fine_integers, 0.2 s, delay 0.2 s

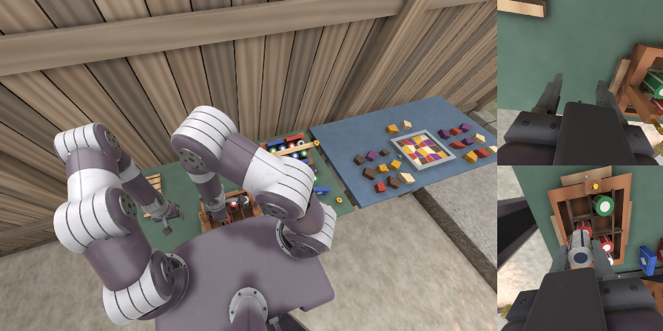R 248 19 175, 1 -1 -100, 100 1 1, 39. L 312 226 100, 0 0 -100, -5 -100 0, 57. Base. Camera 7 -20 908, 50 -16 -85, -31 -95 0
24797,1934,17473,22070,22243,9,3850,31204,22565,10042,31362,-744,-65,5745,0,0,0

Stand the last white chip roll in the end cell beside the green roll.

25629,6516,11924,20705,23545,80,3157,31232,22599,10006,31358,-756,-61,5745,1,-11,-2
